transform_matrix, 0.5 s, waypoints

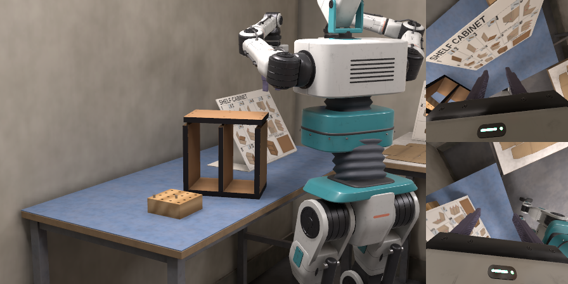R 469 -252 326, 0 0 -100, -100 0 0, 94. L 551 -32 301, 0 0 -100, 13 -99 0, 50. Base. Camera -1541 1266 605, 88 -44 -21, -45 -90 0
right matrix: -0.001 -1.000 0.000 0.469 -1.000 0.001 -0.003 -0.252 0.003 0.000 -1.000 0.326; gripper: 0.094
left matrix: 0.992 0.128 0.000 0.551 0.128 -0.992 -0.004 -0.032 0.000 0.004 -1.000 0.301; gripper: 0.050
base: 0.000 0.000 0.000

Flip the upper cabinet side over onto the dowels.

right matrix: -0.001 -1.000 0.000 0.469 -1.000 0.001 -0.004 -0.250 0.004 0.000 -1.000 0.326
left matrix: 0.992 0.128 0.001 0.551 0.128 -0.992 -0.004 -0.031 0.000 0.004 -1.000 0.301
base: 0.010 0.002 0.264
